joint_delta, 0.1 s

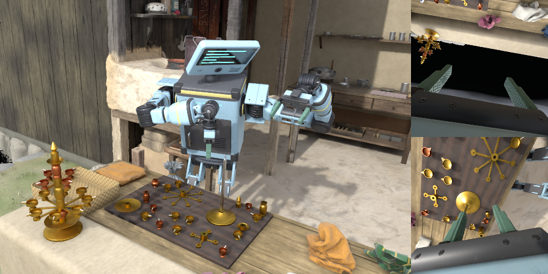R joints 105 -1 -77 94 87 -103 -11, 380 82 302, 0 0 -100, -97 -26 0, 54. L joints 70 79 -8 113 95 -79 7, 463 407 536, 74 -34 -57, 42 91 0, 110. Torso joints 469. Base. Camera 1766 413 900, -91 -23 -34, -26 96 5

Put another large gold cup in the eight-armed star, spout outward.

R498531454497495549435502 L498500500502499501502500 T501
